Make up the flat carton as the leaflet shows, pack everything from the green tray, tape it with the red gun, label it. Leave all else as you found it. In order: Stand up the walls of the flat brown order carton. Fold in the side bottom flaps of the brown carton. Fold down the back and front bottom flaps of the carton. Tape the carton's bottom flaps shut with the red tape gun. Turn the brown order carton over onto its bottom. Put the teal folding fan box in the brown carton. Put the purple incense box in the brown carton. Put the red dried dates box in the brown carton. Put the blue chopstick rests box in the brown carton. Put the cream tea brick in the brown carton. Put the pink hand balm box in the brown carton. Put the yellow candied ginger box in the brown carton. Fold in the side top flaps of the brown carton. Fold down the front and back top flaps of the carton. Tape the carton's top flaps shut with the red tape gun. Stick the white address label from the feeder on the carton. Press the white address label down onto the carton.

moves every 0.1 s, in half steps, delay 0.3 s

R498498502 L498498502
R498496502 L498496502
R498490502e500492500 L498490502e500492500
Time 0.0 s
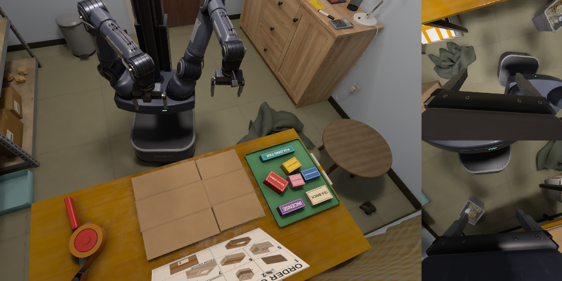C558 R448700410500600500600500504110e397630468 L529694429500600500400500496110e511632505

R498482502e500482500 L498480502e500482500
R498474502e500472500 L498472502e500472500
R498466502e500464500 L498466502e500464500
R498458502e500460500 L498458500e500460500
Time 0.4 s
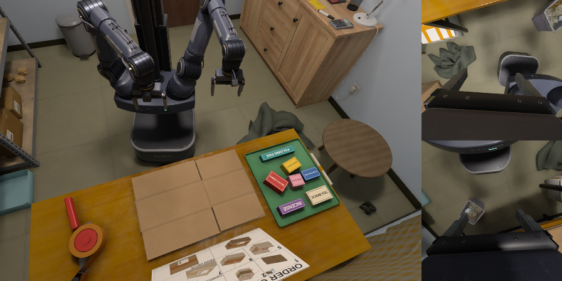C558 R448697410500600500600500504110e396628468 L529692429500600500400500496110e511631505

R498452502e500460500 L498450502e500460500
R498446500e498460500 L498446502e500460500
R498452500e500460500 L498454502e500460500
R498460502e500460500 L498460502e500460500
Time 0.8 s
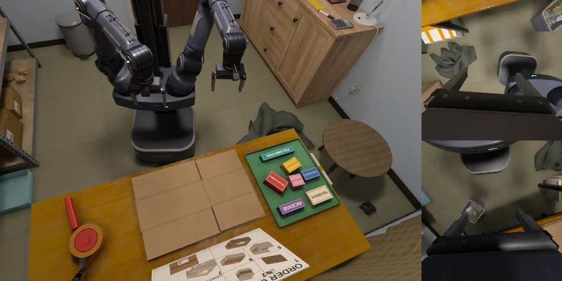C558 R448688410500600500600500504110e396620469 L529682429500600500400500496110e511622505

R498462502e500460500 L498460502e500460500
R498458502e500460500 L498458502e500460500
R498460502e500460500 L498460502e500460500
R498460502e500460500 L498458502e500460500
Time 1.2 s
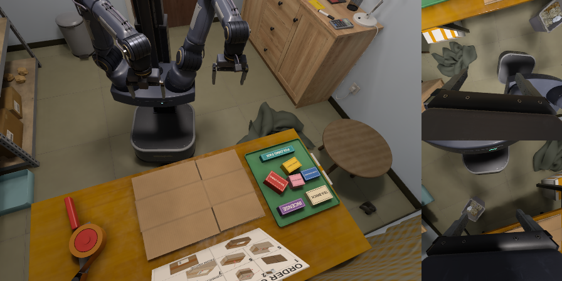C558 R448679410500600500600500504110e396611469 L529673429500600500400500496110e511613505

R498460502e500460500 L498458502e500460500
R498460502e500460500 L498460502e500460500
R498458502e500460500 L498460502e500460500
R498458502e500458500 L498458502e500458500
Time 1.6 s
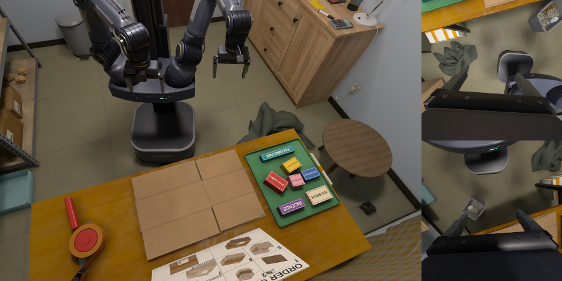C558 R448670410500600500600500504110e396602469 L529664429500600500400500496110e511605505

R498458502e500458500 L498458502e500458500
R498454502e500458500 L498454502e500458500
R498460502e500460500 L498458502e500460500
R498460502e500460500 L498458502e500460500
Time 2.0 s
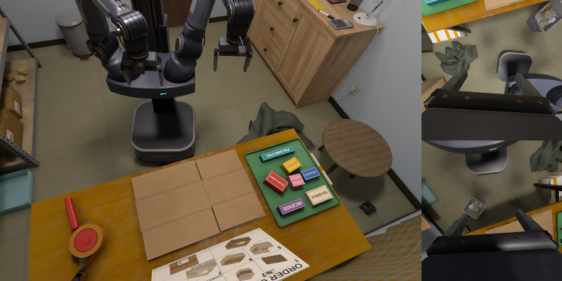C558 R448661410500600500600500504110e396593469 L529655429500600500400500496110e511595505

R498460502e500460500 L498460502e500460500
R498460502e500460500 L498460502e500460500
R498460502e500460500 L498460502e500460500
R498458502e500460500 L498458502e500460500
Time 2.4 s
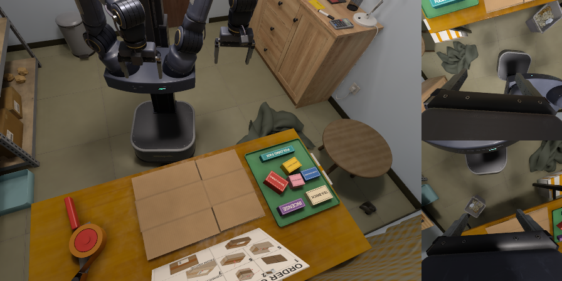C558 R448652410500600500600500504110e396584469 L530646429500600500400500496110e511586505

R498460502e500460500 L496460502e500460500
R498458502e500460500 L496456502e500460500
R498458502e500460500 L498458502e500460500
R498458502e500460500 L498458502e500460500
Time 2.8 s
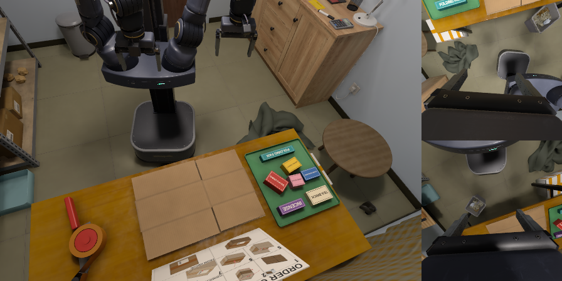C558 R448643410500600500600500504110e396575469 L529637429500600500400500496110e511578505

R498458502e500460500 L498458502e500460500
R498464502e500460500 L498462502e500460500
R498472502e502460500 L498470502e500460500
R498480502e502470500 L498480502e500470500
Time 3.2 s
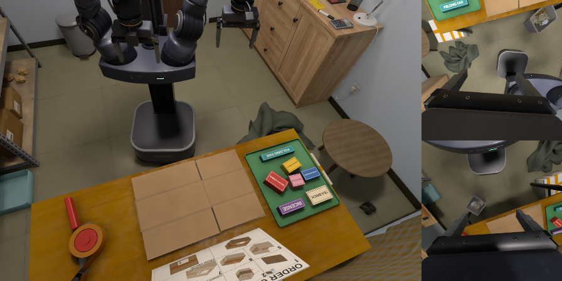C558 R448634410500600500600500504110e396566469 L529628429500600500400500496110e511569505

R498488502e500486500 L498488502e500484500
R496494502
hold
hold
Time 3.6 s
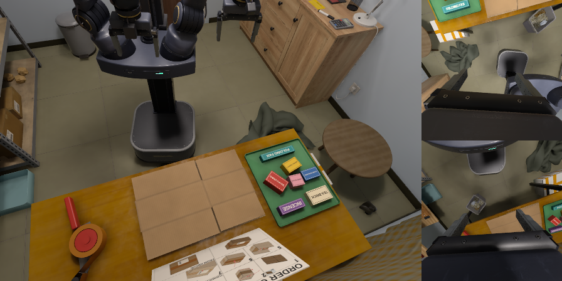C558 R448630410500600500600500504110e397560468 L530624429500600500400500496110e511562505

hold
B502498504
R498498502 B507493516
B515485532
B523478548
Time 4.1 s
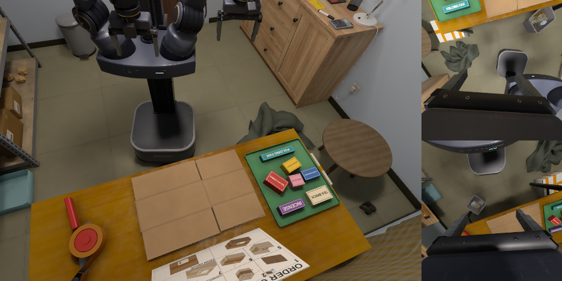C558 R448629410500600500600500504110e396560468 L530624429500600500400500496110e510562505

B529474559
B531473563
B529474560
B524478550
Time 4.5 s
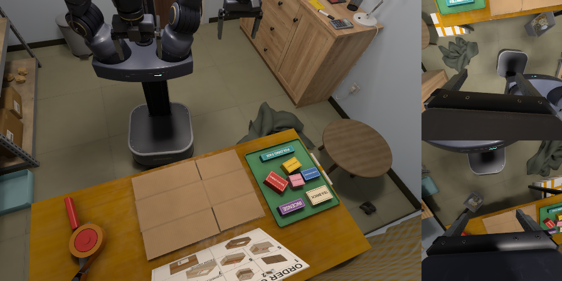C558 R451629405500600500599500515110e394560459 L530623433500600500401500485110e505562506

B518484538
B508492519
hold
hold
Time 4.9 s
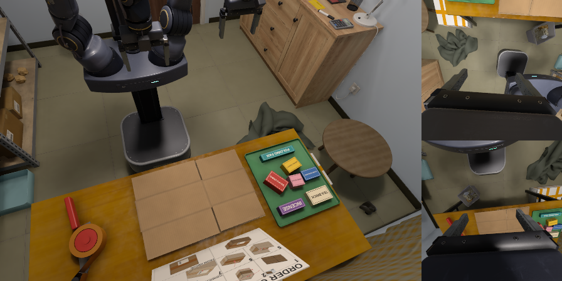C558 R459630395500600500595500533110e393560436 L531624436500600500405500467110e491562504

hold
hold
hold
hold
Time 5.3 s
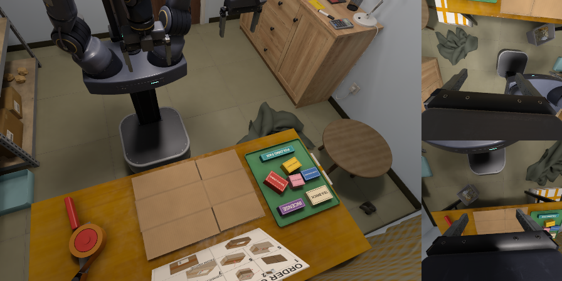C558 R459629396500600500594500534110e393560436 L532624438500600500406500466110e491562505

hold
R522536493496508492460 L510510459498500498490
R547574484493514482460 L522524415498498496500
R559588477493516480460 L525534395498498496500
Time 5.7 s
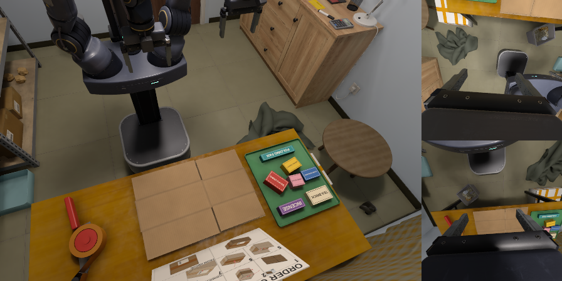C558 R459629395500600500594500534110e393560436 L532624438500600500406500466110e491562504

R557586477491518478500 L521534397
R549586479491520476460 L515534403496498496500
R545590480493520476460 L511538401494498496500
R541592478493520476460 L505544402494500496500
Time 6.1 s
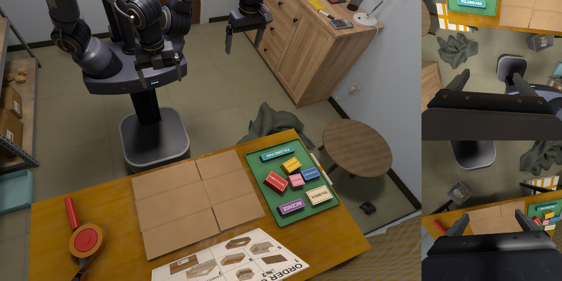C558 R470645391510599495597491524099e399562434 L536629420502600499406501466100e499562492

R539594476491522476460 L499548402496500496500
R531596474493524474466 L495550404496500496500
R523594475493524474500 L491550408494500496500
R517594473493524474500 L485554411
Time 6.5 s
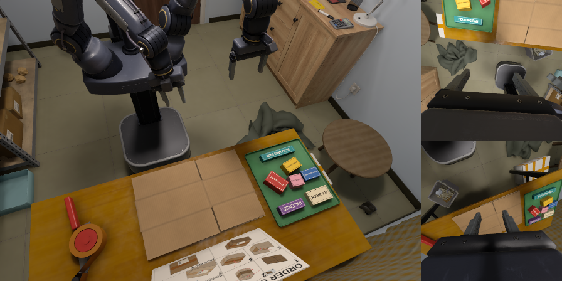C558 R480665387526596487596476510041e408566431 L539639398504600496406502465100e508566475

R511590475493526474500 L479558413494498498500
R501588474493528474500 L476562415494498496500
R495584476493526474500 L472562417494500496500
R487580475493526474500 L468562420
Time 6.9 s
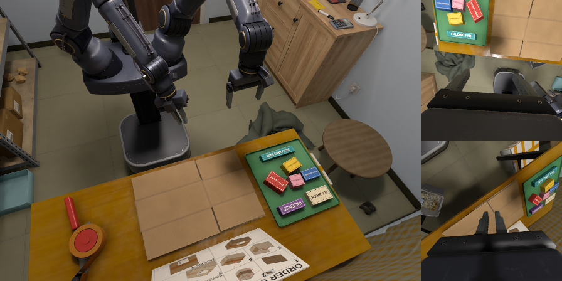C558 R485689380540588474590456492014e422576423 L536653375505600493407503464100e513575453

R481578475493526474500 L464566422496502498500
R477570477491526476500 L460566430494500498500
R469568480491528476500 L454570432494500498500
R463562480491528476500 L455570436494502498500
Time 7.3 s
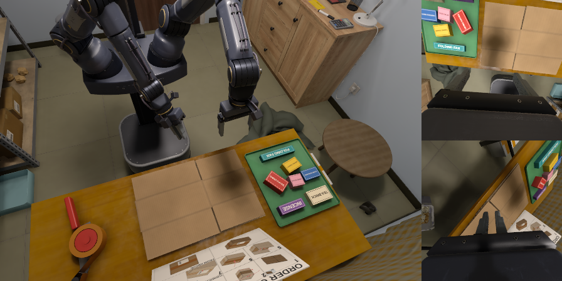C558 R484705375548579462579442479014e427585414 L531665359507599491407503464100e512582440

R459558480491526476500 L453572438494502498500
R453552484491526478500 L447574445
R447548487489528479500 L441576447494500498500
R443540489487526479500e515584475 L443572453
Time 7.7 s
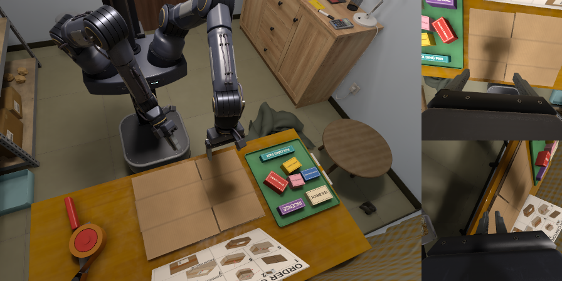C558 R477720370552567447562428469014e432601401 L522681344508599487406503465100e509593426

R437536491487526479500e511588479 L442576455494502500500
R436530493487528479500 L438578461494502500500
R432524498485528481500 L436578467494502500500
R428514506483526481500 L438572471494502500500
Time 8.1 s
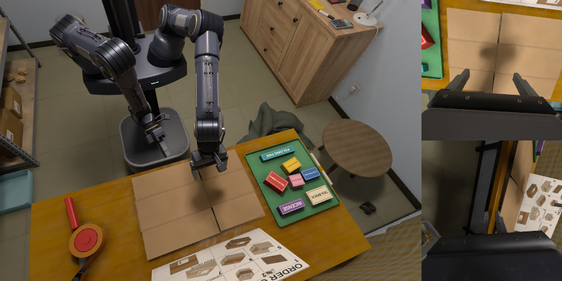C558 R465731367549554432542417464014e435620393 L510698332508598484406502465100e502605414

R428508510481524481500 L445562477496502500500
R427502514481524481500 L463540486
R431496518483524483500 L482520493
R455496514487516491500 L494506498498500500500
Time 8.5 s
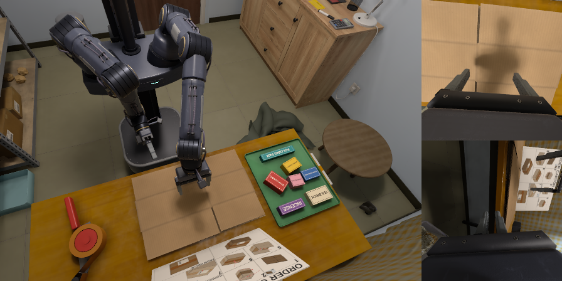C558 R450735367541539417522408468014e435638389 L496716325508598480406501466100e495618406

hold
hold
hold
hold
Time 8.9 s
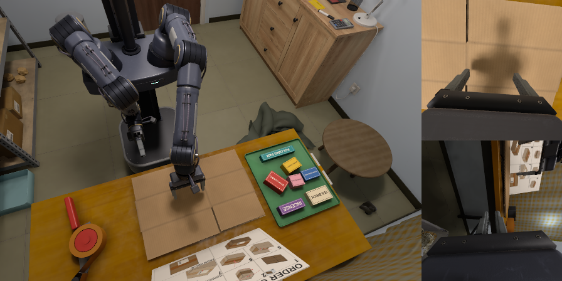C558 R438735370532526409509403476014e433652387 L492720323508597479406500466100e491624403

hold
L498496504
hold
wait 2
L500526502
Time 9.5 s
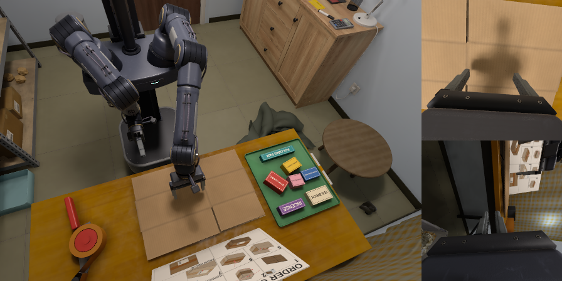C558 R438735370532526409509403476014e433652387 L492720323508597479406500466100e491623403

L502550502
L502552502
L500530502
R498498502500500498500 L495516510
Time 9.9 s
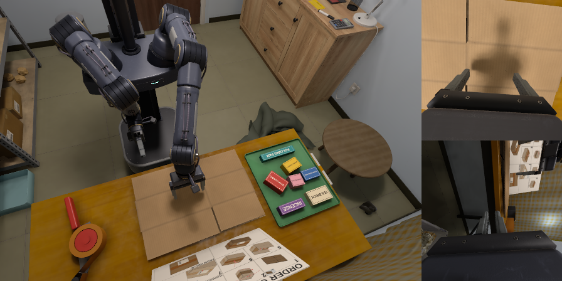C558 R438735370532526409509403476014e433652387 L492724323508598479406500467100e491628403

L487506517
L474506533
L460506548e494464506
L455506554
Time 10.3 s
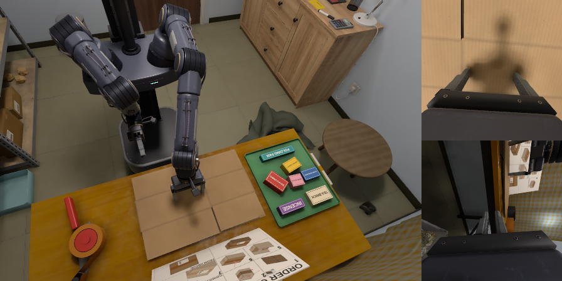C558 R438735370532526409508403476014e432652387 L492729323508597478406500466100e491629402

L455506552
L457506552
L461506550
L476506533
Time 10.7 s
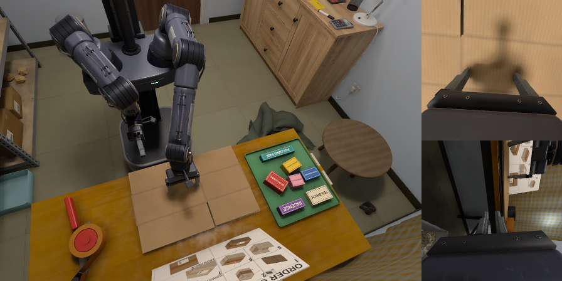C558 R438735370532526409508403476014e432652387 L485729332508597478406500466100e488619404

hold
hold
hold
L495506514
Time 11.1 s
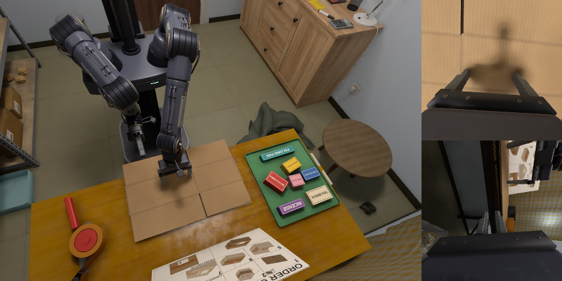C558 R438735370532526409508403476014e432652387 L479729339508597478406500466100e485615405

L493506520
L493506516
hold
hold
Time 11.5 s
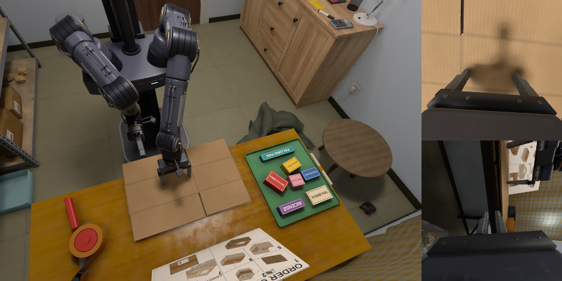C558 R438735370532526409508403476014e432652387 L478729341508597478406500466100e484613405

R508500492500502500500e506494506
R515502483e504492504
R513502483500502500500
R507500488
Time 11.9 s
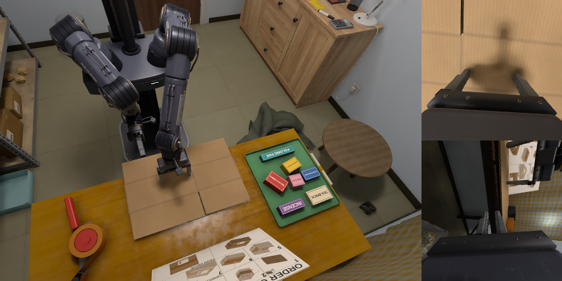C558 R439735369532526409508403476014e433652388 L478729341508597478406500466100e484613405

R502490494
R500484498
R500482500
R500482502
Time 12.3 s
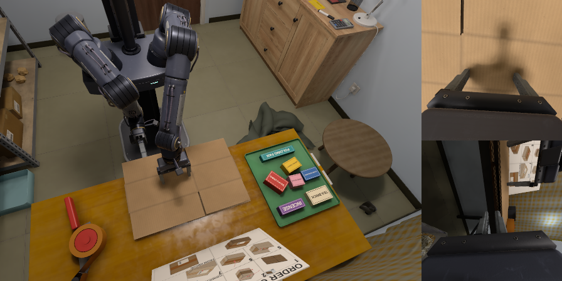C558 R441735366531526408508403475014e433650387 L478729341508597478406500466100e484613405

R500486502
hold
hold
hold
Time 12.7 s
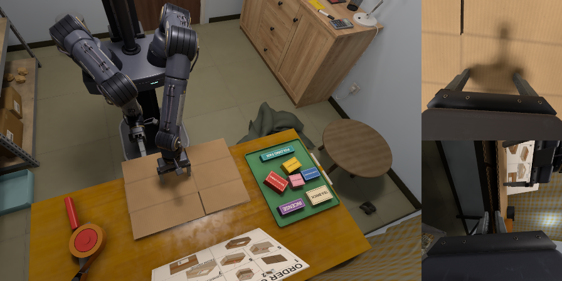C558 R441732366531526409508403475014e433647387 L478729341508597478406500466100e484613405

R503496488486500497500
R509494476472500495500
R510494467470500496500
R510494467476498497500
R512496465486498499500
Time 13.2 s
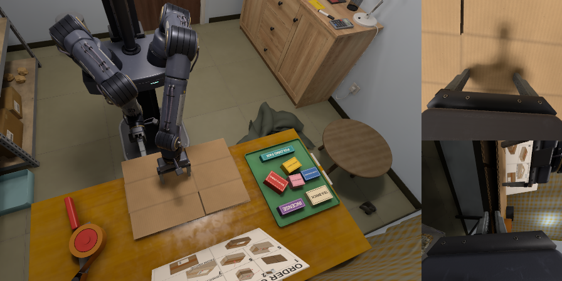C558 R441732364531520407507402482014e433651388 L478729341508597478406500466100e484613405

R512498467494500498500
R509496478
hold
hold
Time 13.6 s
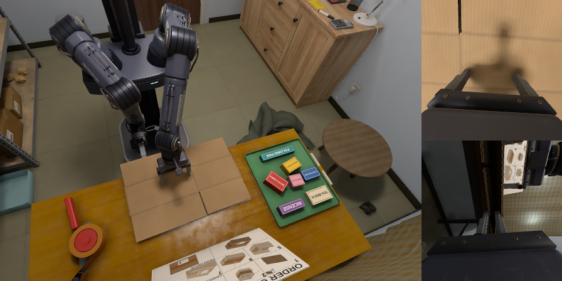C558 R444731357532506405505400496014e433654389 L478729341508597478406500466100e484613405

R502496498
R502496498500500500486 L498506508502500500460
L498506508502500500460
L498506508502500500460
L498506508502500500464
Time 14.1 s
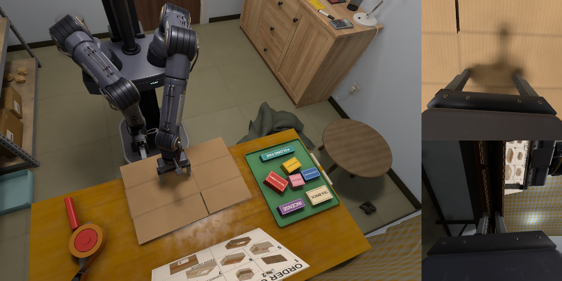C558 R444732355531505405505400496014e433654388 L478729341508597478406500466100e484613405

hold
hold
L500500506
L503464514
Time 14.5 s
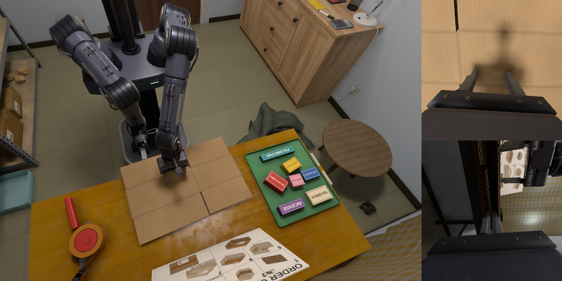C558 R444731355531505405505400496003e433654388 L478729341508597478406500466060e484613405

L507420522500502500500
L517400527494506500500
R500498502500500502500 L528410535488510499500
R500486502497500514500 L542430536482518499500
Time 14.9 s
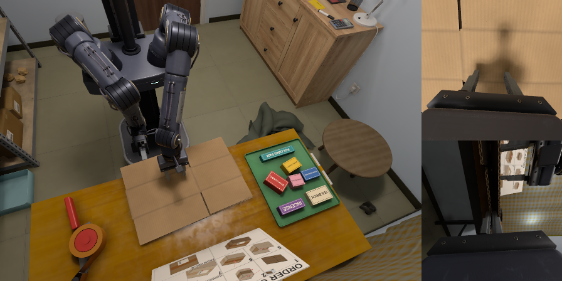C558 R445731355531505405505400497002e433654388 L479721344508597479406500467056e485606408

R502474504491500528500e523470517 L552448537478524499500
R506468504490500535500 L560460537476524499500
R508468504490500537500 L556464537474524499500
R508470504488500537500 L556464537474526497500
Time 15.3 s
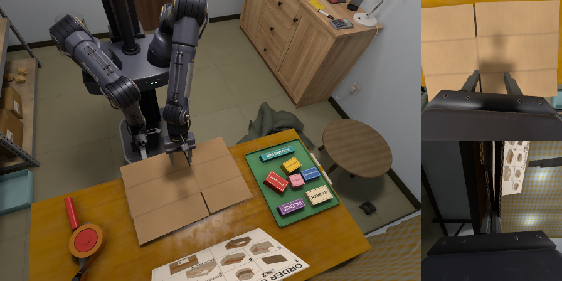C558 R445728355531505405515401500002e436651390 L487705351504594465402497480056e493589421

R508470506488500537500 L554464537474526497500
R510470505488500539500 L554464537474524499500
R512472507488500539500 L554464539474524499500
R514474507488500539500 L554464539474524499500e603514595
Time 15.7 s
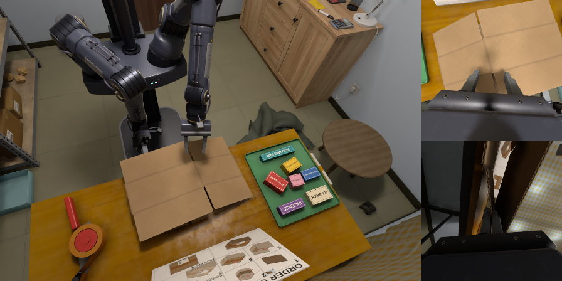C558 R447722356529504405539408508003e440644394 L500697359497585448400496499056e504582433

R516476507490500537500 L556462543474522499500e591518601
R518478507490498535500 L559462553472516499500e559506591
R520478507490498535500 L559464563470510502500
R520480509490500537500 L558470571468500504500
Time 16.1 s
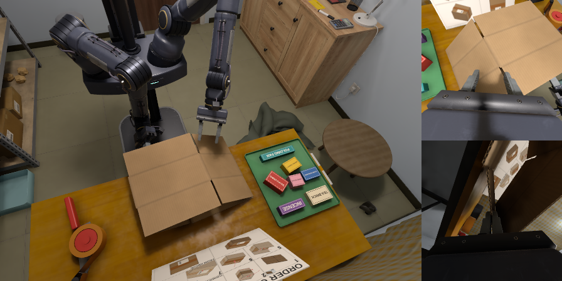C558 R450716357528503404562423515003e445638400 L512689368487573433402498518056e524583454

R520482509490500537500 L554482577468492506500
R523484511490498539500 L548498576468486506500
R525486511490498539500 L540516572470480504500
R527488511490500539500 L529532565472476503500
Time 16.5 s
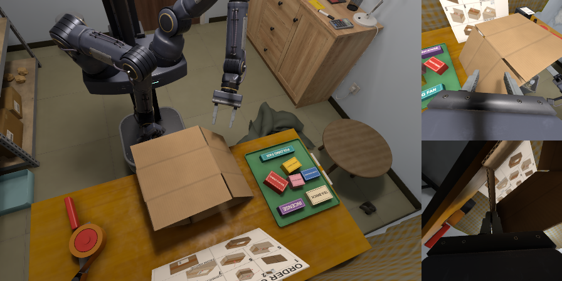C558 R455712358527502404578440521003e448634405 L524683381484558420402501520056e529582466

R527490511490500539500 L521542559472476501500
R527494511492498536500 L512546545474474499500
R527496511492498536500 L504550534476472499500
R529496511492500538500 L493554520478472497500
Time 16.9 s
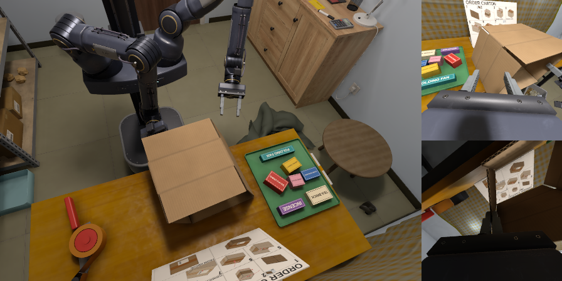C558 R461708361526500404592469525003e452631414 L533689397498535407400501503056e540594474

R526498509494500536500 L486554507478472497500
R516500505497500524500 L482554499478472495500
L480554499480472495500
L486532501488482497500
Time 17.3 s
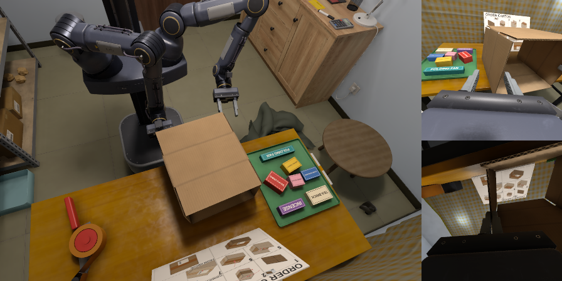C558 R468707363527498404596495527003e455630421 L532701402518519403402501482056e552620473

L492512500
hold
hold
hold
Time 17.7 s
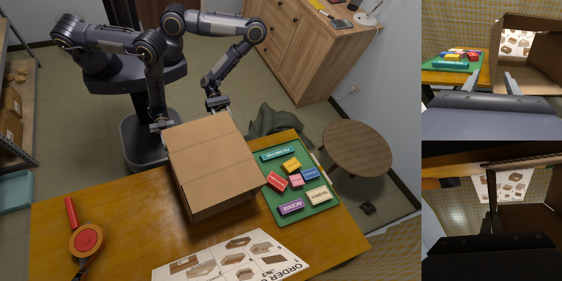C558 R469707363527498404596499527002e455630422 L530709402532509406405501468056e555641472

hold
L496498500
L496498498
hold
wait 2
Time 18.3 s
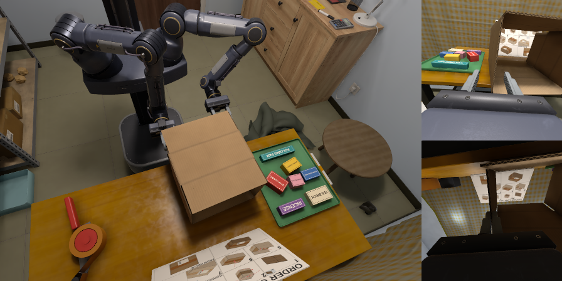C558 R469707363527498404596499527002e455630422 L530709402532509406405500468056e555641472

L497500478500492500500
L496502458500484500500
L502504452500486500500
L510502453
L514502455500498500500
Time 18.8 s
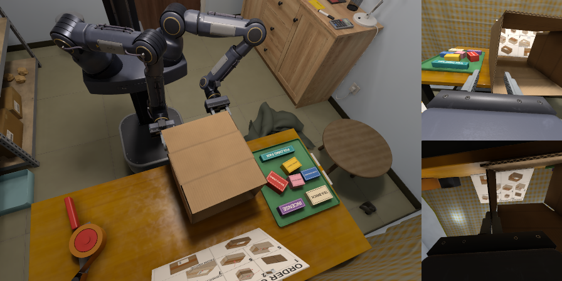C558 R469707363527498404596499527002e455630422 L530709400534509406406500466056e555642470

L516502461
L509500476
hold
hold
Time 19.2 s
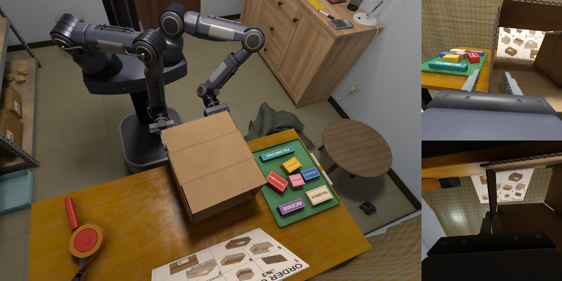C558 R469707363527498404596499527002e455630422 L532710388540509409408500460056e553645463

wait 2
L498498502500500500460
L498498500500500500460
L498498500500500500460
hold
L498498502500500500460
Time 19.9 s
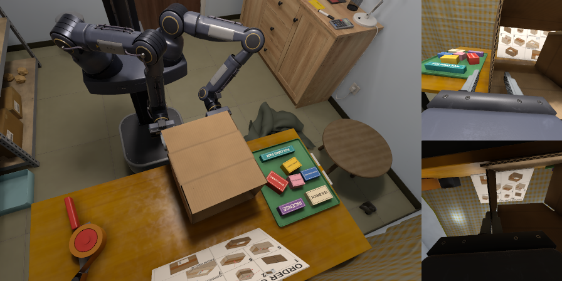C558 R469707363527498404596499527002e455630422 L533711386540509409408500460056e553645462

L498498502500500500468
hold
hold
hold
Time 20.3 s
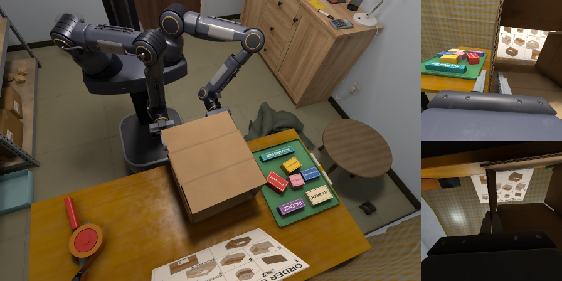C558 R469707363527498404596499527002e455630422 L533711386540509409408500460016e553645463

hold
R496500500506500502500 L496490498
R492486496510494503500 L496452494502506504500
R486470495512490505500 L494410492506512506500
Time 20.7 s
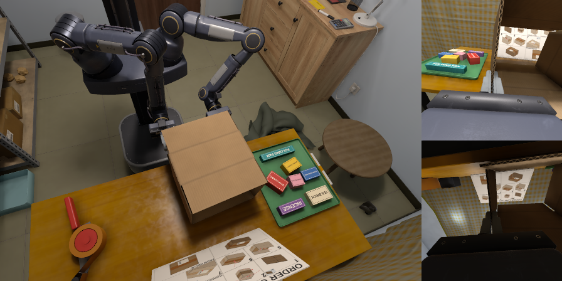C558 R469707363527498404596499527002e455630422 L533711386540509409409501460003e553645463

R482460495514488505500 L491390490508516506500
R484460493514488505500e480432497 L491390488508516506500e472360536
R485460491514488505500 L491392482506514506500
R486456493514488505500 L489392475506514506500
